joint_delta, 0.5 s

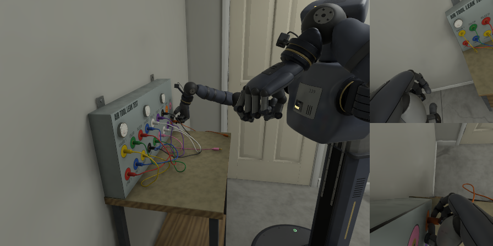R joints 32 53 -16 94 45 -94 155, 590 -462 931, 74 23 -63, -42 -58 -70, 3, tips 16 35 106, 18 62 108, 7 44 69, -10 41 62, -22 40 55. L joints 94 68 -53 119 83 -101 46, 457 300 1188, 0 0 -100, -100 1 0, 11, tips 18 -28 106, 17 -66 108, 6 -43 74, -10 -40 66, -22 -39 59. Torso joints 681. Base. Camera 682 734 1369, -13 -93 -35, -99 15 -5

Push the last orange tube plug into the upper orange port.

R388611590629612489464509t502493501i500504500m499499505r500500504l500499504 L500501501500501500500499t500500500i500501500m500500500r500500500l500500500 B500500500
